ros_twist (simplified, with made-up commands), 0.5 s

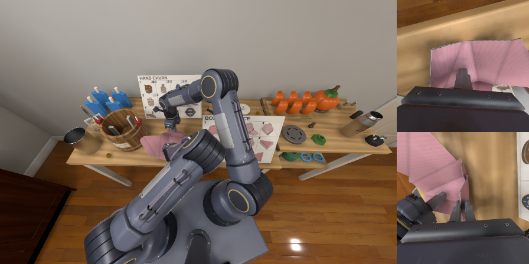R 523 -37 113, -6 4 -100, 85 -52 -7, 9. L 448 2 17, 53 -3 -85, 52 80 30, 0. Base. Camera 39 -24 779, 52 -18 -83, -33 -94 0

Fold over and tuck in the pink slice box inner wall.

right_twist: {linear: {x: 0.036, y: -0.022, z: 0.000}, angular: {x: -0.04, y: -0.04, z: 0.00}}
right_gripper: {position: 0.057}
left_twist: {linear: {x: 0.000, y: 0.000, z: 0.000}, angular: {x: 0.00, y: 0.00, z: 0.00}}
left_gripper: {position: 0.000}
cmd_vel: {linear: {x: 0.000, y: 0.000}, angular: {z: 0.000}}
